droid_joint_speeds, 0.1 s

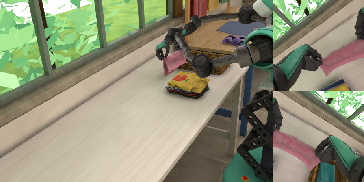R joints 103 24 -97 72 71 -58 57, 674 -52 174, -1 14 -99, 100 1 0, 0, tips 16 44 122, 19 58 125, 4 58 126, -12 52 122, -27 53 110. L joints 74 28 -50 78 45 -76 39, 672 132 175, 1 -14 -99, -100 -1 0, 0, tips 19 -44 122, 23 -58 126, 4 -54 124, -12 -51 122, -28 -53 109. Torso joints 237. Base. Camera -367 1682 880, 57 -69 -45, -79 -61 -7

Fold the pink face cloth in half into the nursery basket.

[0.11, 0.12, -0.03, 0.36, -0.19, -0.31, 0.65, 1.00, 0.000, 0.000, 0.000, 0.000, 0.000, 0.000, 0.000, 0.000, 0.000, 0.000, 0.000, 0.000, 0.000, 0.000, 0.000, 0.11, -0.12, 0.06, -0.32, 0.31, 0.15, -0.63, 1.00, 0.000, 0.000, 0.000, 0.000, 0.000, 0.000, 0.000, 0.000, 0.000, 0.000, 0.000, 0.000, 0.000, 0.000, 0.000, 0.000, 0.000, 0.000, 0.00]
